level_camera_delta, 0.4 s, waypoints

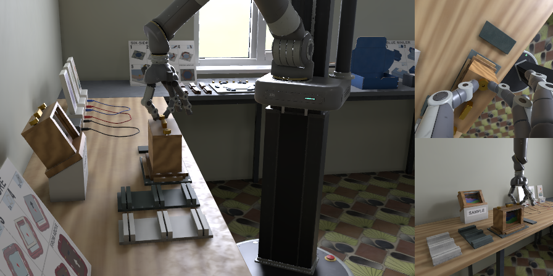R -151 419 1660, 2 100 1, 78 -2 63, 18, tips 0 -23 175, 30 95 176, 0 18 177, -30 96 176. Base. Camera 596, 0 29 96, 100 -2 0

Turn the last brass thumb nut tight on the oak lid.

R500500500500529500486t500519492i500500500m500472486r500498500 B500500500
